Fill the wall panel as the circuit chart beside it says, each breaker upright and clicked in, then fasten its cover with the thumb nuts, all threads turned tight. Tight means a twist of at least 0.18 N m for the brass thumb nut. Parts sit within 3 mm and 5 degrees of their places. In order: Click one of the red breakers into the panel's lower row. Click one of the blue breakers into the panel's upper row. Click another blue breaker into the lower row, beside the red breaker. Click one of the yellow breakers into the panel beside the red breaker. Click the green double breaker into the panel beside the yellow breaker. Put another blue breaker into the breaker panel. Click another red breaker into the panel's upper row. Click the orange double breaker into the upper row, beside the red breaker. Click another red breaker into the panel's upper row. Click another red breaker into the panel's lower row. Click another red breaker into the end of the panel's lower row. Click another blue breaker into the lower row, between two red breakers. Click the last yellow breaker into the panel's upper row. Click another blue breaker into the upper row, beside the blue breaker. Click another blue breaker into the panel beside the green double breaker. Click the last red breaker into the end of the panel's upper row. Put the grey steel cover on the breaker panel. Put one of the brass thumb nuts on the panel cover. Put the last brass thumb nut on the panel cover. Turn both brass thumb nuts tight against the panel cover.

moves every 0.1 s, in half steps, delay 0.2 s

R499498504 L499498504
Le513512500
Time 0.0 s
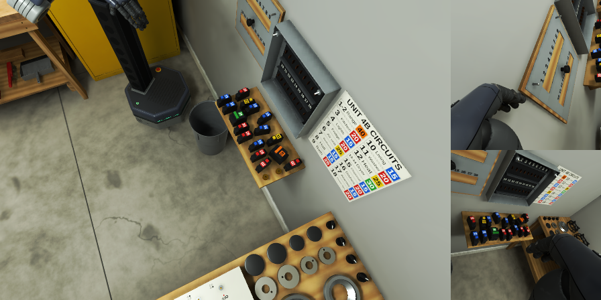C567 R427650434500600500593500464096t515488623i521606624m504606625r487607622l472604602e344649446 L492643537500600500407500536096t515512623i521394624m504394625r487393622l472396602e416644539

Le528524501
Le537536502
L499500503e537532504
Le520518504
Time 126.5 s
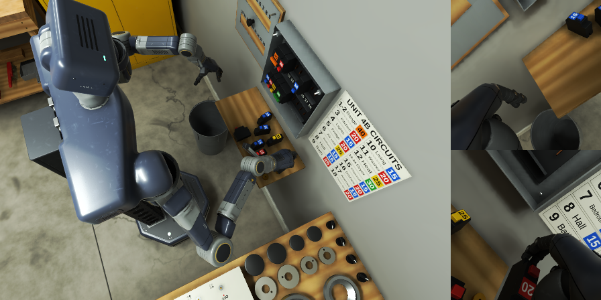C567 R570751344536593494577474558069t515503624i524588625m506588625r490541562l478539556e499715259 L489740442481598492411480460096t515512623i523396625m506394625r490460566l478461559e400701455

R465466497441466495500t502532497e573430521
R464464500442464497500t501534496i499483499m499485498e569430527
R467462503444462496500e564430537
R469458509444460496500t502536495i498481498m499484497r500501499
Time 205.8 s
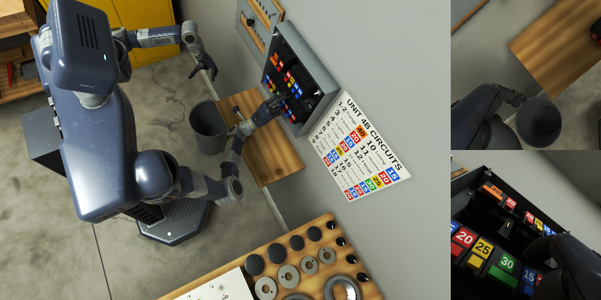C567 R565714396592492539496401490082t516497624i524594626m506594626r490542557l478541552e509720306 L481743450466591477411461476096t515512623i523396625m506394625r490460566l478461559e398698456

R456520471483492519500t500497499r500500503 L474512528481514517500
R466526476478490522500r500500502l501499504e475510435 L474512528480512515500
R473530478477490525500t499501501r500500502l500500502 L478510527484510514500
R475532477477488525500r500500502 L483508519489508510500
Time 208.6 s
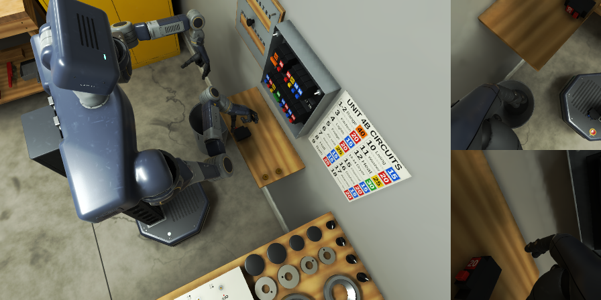C567 R531759394527583451590496543096t515487623i524606624m506606626r490540566l479539560e501720327 L471747461444575464419441502096t515512623i523396625m506394625r490460566l478461559e404694460

hold
hold
hold
hold
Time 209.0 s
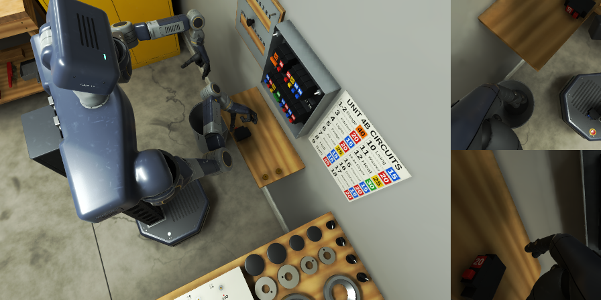C567 R530760394523582447592500540096t515487623i524606624m506606626r490540566l479539560e500717332 L471747461444575464419441502096t515512623i523396625m506394625r490460566l478461559e404694460

hold
L501498496
hold
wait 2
R499508496500498500500t500508502i500495501m500495500
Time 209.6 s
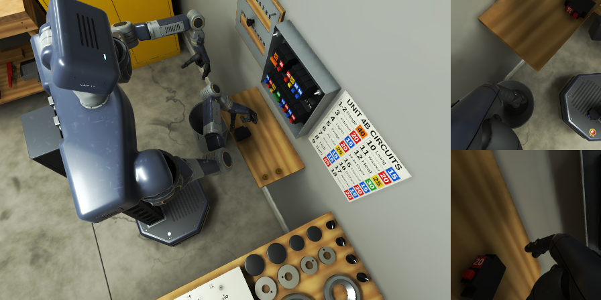C567 R530760394523582447591500540096t515487623i524606624m506606626r490540566l479539560e501718332 L472747461444575464419441502096t515512623i523396625m506394625r490460566l478461559e405694460

R499520496500496500500
R499534496500494500500i500494501
R499544496500494500500t500502501i500498500m500501500
R499548496t500513503i499493502m500493501r500500499l500500499
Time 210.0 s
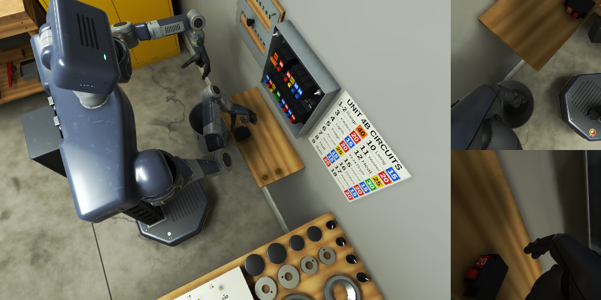C567 R530762394524582448591500542094t515493624i524601625m506602626r490540566l479539560e500718331 L472747461444575464419441502096t515512623i523396625m506394625r490460566l478461559e405694460

R499546496t500499500i500499500m500497500r500500501l501500500
R499536496503498501500t500513502i499493501m500492500r500500499l500500499
R499528496t501533499i499483501m500484499r500501498l500500498
R501518496500500500500t500499500i500501500m500498500r500501500l500499500
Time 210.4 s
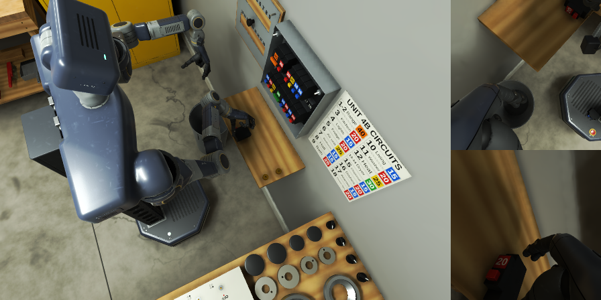C567 R530772394526581448590500544080t515501626i524596627m506598626r490540565l479539559e498720330 L472747461444575464419441502096t515512623i523396625m506394625r490460566l478461559e405694460

R499510498t501488497i501506498m500506499r500500501l500500501
Rt502485496i501507498m500507499
Rt501490497
Rt500497499i500501500m500501500
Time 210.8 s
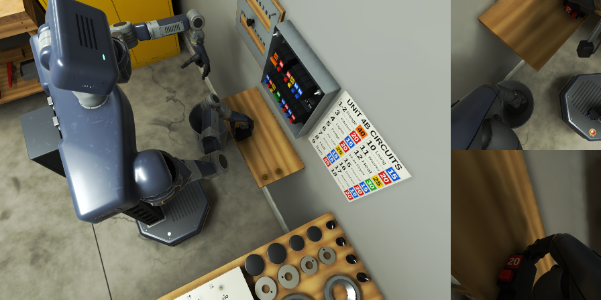C567 R530777394526582448589500545077t514502627i523595626m506595626r490541565l479539559e497721330 L471747460444575464419441502096t515512623i523396625m506394625r490460566l478461559e405694460

R499498496
Rt500502501
hold
hold
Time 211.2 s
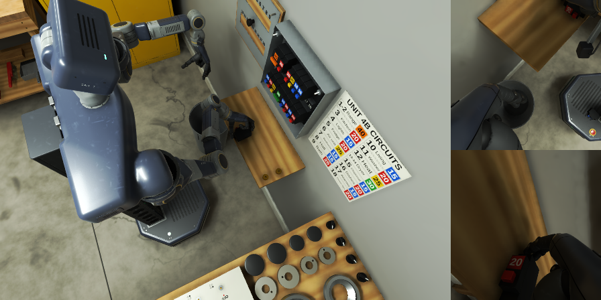C567 R530777394525582448589500545090t515494624i524599625m506599625r490540566l478539560e497721330 L472747461444575464419441502096t515512623i523396625m506394625r490460566l478461559e405694460

hold
hold
R499496496t500508500i500491500m500491500
Rt500511500i500488500m500488500
Rt500510500i500489500m500488500
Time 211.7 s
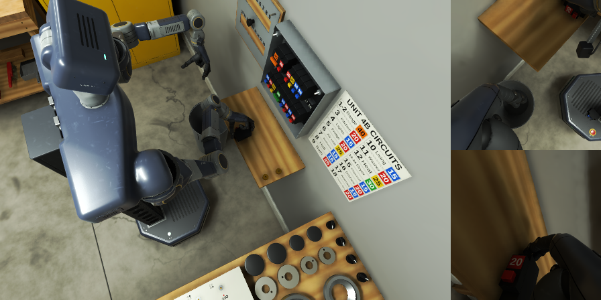C567 R530777394525582448589500545089t515495625i524599625m506599625r490540566l478539560e497721330 L472747461444575464419441502096t515512623i523396625m506394625r490460566l478461559e405694460

Rt500502499i500502500m500495500
Rt500511501i499495501m500495500
Rt502539495i499481499m500483497r500500498l501500498
Rt504561483i498467496m499471493r500500497
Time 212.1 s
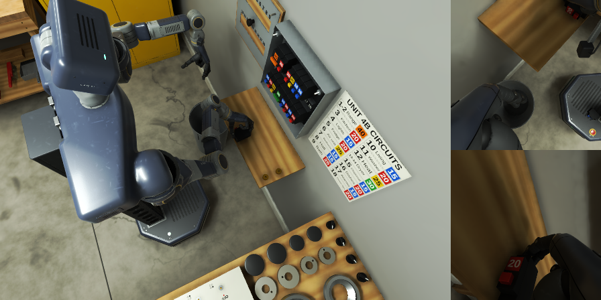C567 R530777394525582448589500545072t515502624i524589625m506589625r490540566l478539560e497721330 L472747461444575464419441502096t515512623i523396625m506394625r490460566l478461559e405694460

Rt506566477i498465494m499467491l501500497
Rt506566475i497464493m499465490r500500497
Rr500500497l501500498
Rt506565475m499466490l501500498
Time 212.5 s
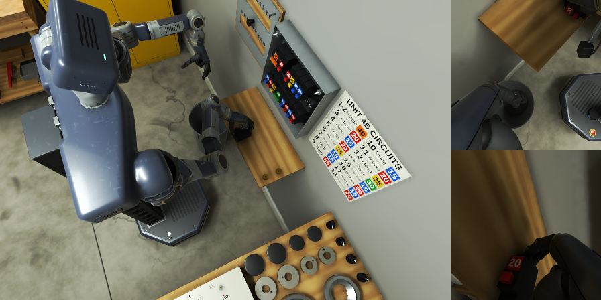C567 R530777394525582448589500545068t515505625i524588626m506588625r490540563l479539557e497721330 L472747461444575464419441502096t515512623i523396625m506394625r490460566l478461559e405694460

Rt506564477i498466494m499468491r500500497l500500498
Rt506562478i498467494l500500498
Rt505558481i498470495m500471492r500501497l500500498
Rt504551486i498473496m500474494l500501498
Rt503543491i499478498m500478496r500501497l500501498
Rt502535495i499482499m500482497l500501498
R499494498t504550488i499474497m500475494r499501498
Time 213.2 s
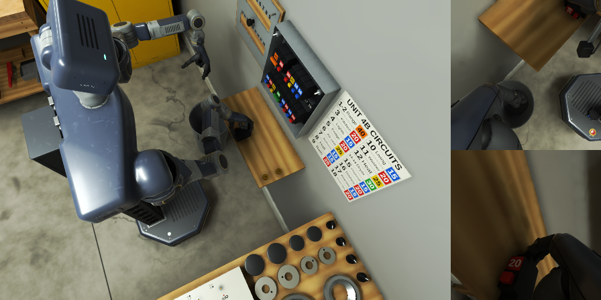C567 R530777394525582448589500545068t515505625i523588626m506588625r491541557l479540552e497721330 L472747461444575464419441502096t515512623i523396625m506394625r490460566l478461559e405694460

R499488498t506564477i498466494m499467491l500501499
R501482497504500501500t507566475i498465493m499467490r499502500
R501476496512502504500t507569471i497460491m499462488
R502476493520502508500
R504482492527502510500e509514459
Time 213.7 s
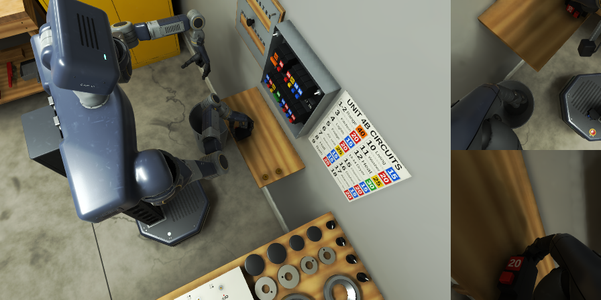C567 R530775394525582449589500545068t515505625i524588626m506588625r490542556l478541551e497721329 L472747461444575464419441502096t515512623i523396625m506394625r490460566l478461559e405694460

R506486492532504512500t508570470i496462491e504516452
R506488492534504512500
R504488492534504512500
R504488492532504512500
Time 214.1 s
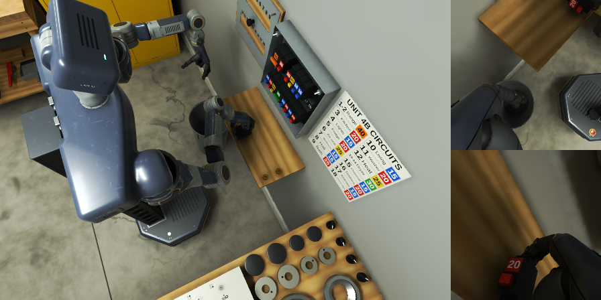C567 R531771394518592466590498543068t514503624i524586626m507586625r490543556l478541551e499724320 L472747461444575464419441502096t515512623i523396625m506394625r490460566l478461559e405694460

R506488492532504514500
R506490492534502513500
R505492490534502512500
R503494490534504512500
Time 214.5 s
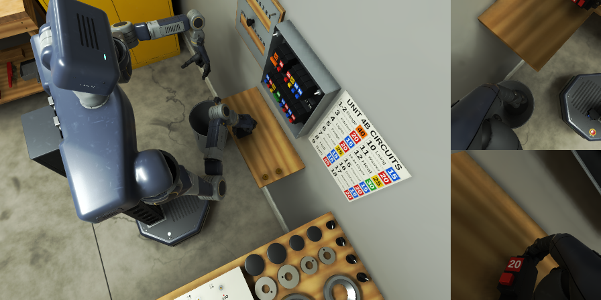C567 R532769393507599490592497539068t514503624i523586626m506586625r490543556l478541551e494729310 L472747461444575464419441502096t515512623i523396625m506394625r490460566l478461559e405694460

R504496492534504512500
R506500492534504512500
R506502492532504514500
R506504492532504514500
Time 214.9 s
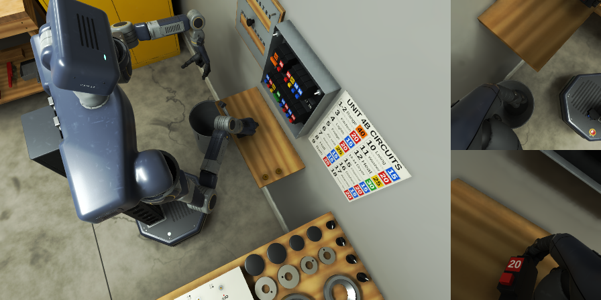C567 R533768393498599516593496536068t515503624i523586626m506586625r490543556l478541551e485734301 L472747460444575464419441502096t515512623i523396625m506394625r490460566l478461559e405694460

R506504492534504512500
R503504490534504512500
R503504490534502512500
R504506492534502512500
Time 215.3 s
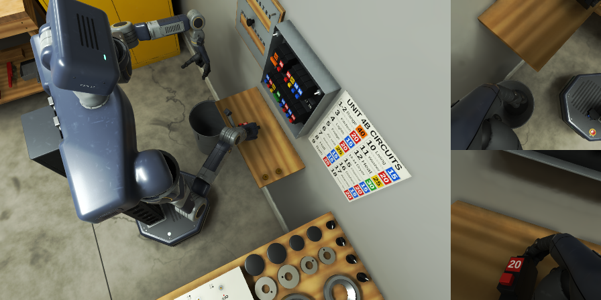C567 R534769393489591540595497532068t515503624i523586626m506586625r490543556l478541551e475737296 L472747461444575464419441502096t515512623i523396625m506394625r490460566l478461559e405694460

R506506492534504513500
R504506492534504513500t509572470i498464491m499465488
R504506492532504512500t509570471
R502508495529504511500
